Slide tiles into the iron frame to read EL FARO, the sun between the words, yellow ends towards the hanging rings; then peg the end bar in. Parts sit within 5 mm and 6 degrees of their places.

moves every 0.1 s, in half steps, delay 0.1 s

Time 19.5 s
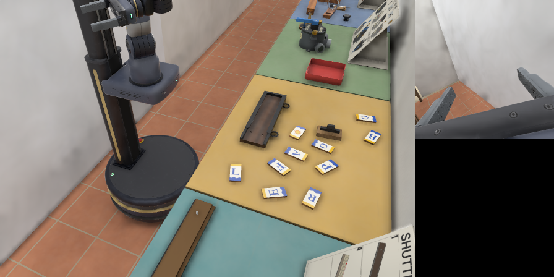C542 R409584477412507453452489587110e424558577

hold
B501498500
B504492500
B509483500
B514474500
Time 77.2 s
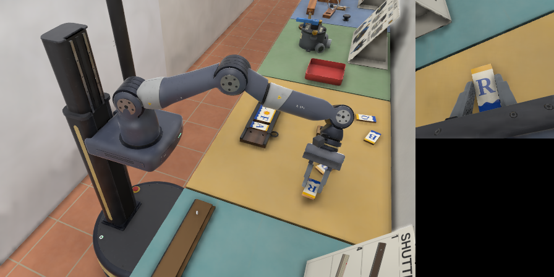C542 R573684401470576442411501546036e512608456

R458470574484442510500
R454478582488436510500
R452488586492430508500
R454496590496428506500
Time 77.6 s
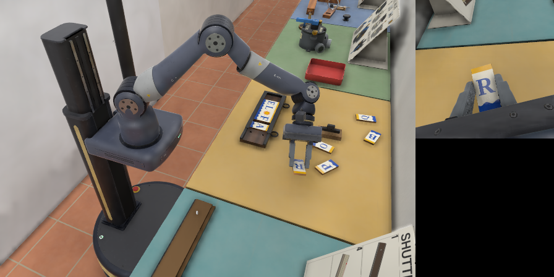C542 R565678418496567426400497502036e498586469

R452502598500426506500
R452506600506428506500
R450514602510428506500
R448520608514426506500
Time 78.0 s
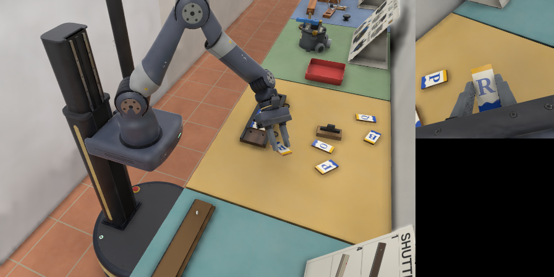C542 R555679440534568435414494449036e480572477

R448526606518430508500
R450532596520440510500
R460532574516454510500
R474524546510472508500
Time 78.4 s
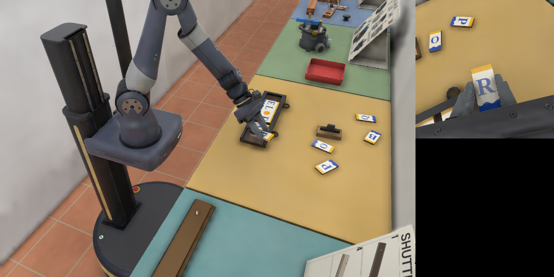C542 R544685463554577466449498414036e470566478

R486514524506484506500
R496506508
hold
hold
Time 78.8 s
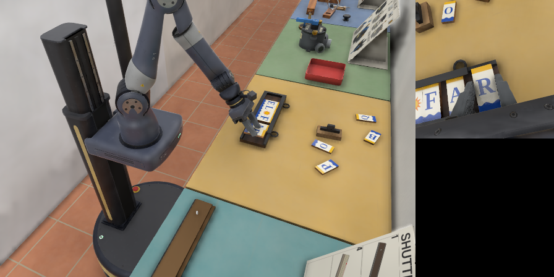C542 R542687468555580475459500409036e470566478

hold
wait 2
R500500496
hold
hold
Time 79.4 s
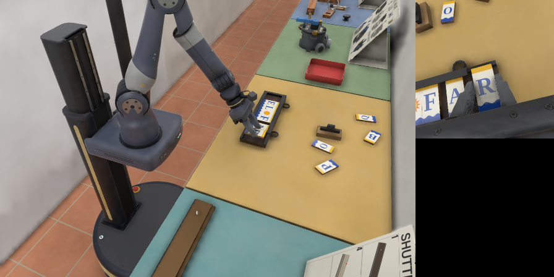C542 R542688467555580475458500409036e470566478

hold
R502504504
R504512508
R502518508
R500518504
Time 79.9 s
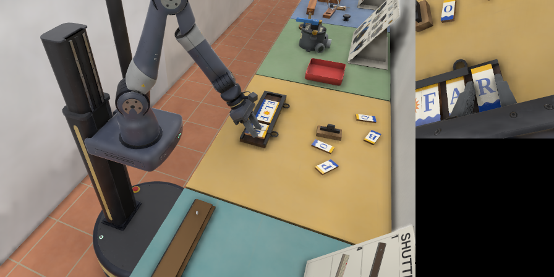C542 R543690469554580475458500409036e473568479

R498514500
R498510498500500498510
R498504498500500498508
hold
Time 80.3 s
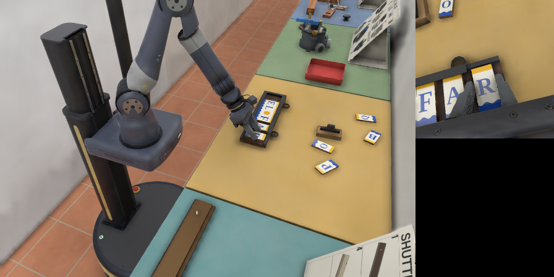C542 R543693469555580475458500409044e475569479

hold
R500500502
R504500510
R508498520
R514498532
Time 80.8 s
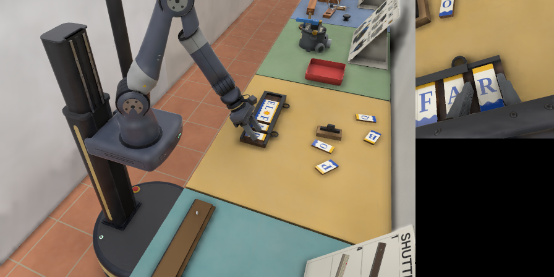C542 R544693470555580475458500409044e476570480

R518498540
R516500540
R516500538502500500500
R512498530
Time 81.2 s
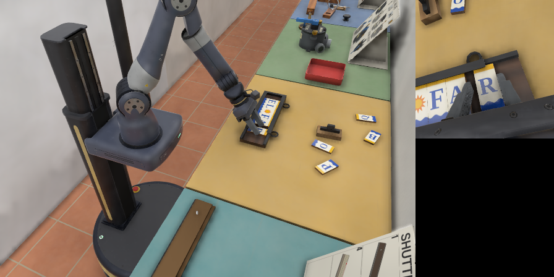C542 R547693478555580475458500409044e477571485

R508498520
R504498508
R502500502
hold
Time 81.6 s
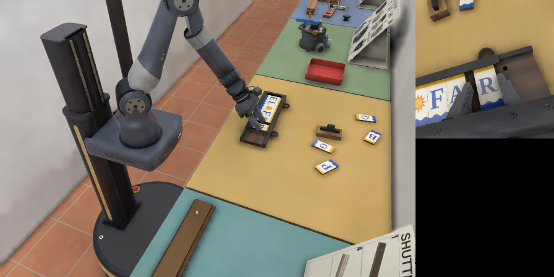C542 R549692482555580475458500409044e478572486

hold
R498486498
R500472496500500500516
R514456488500502496500
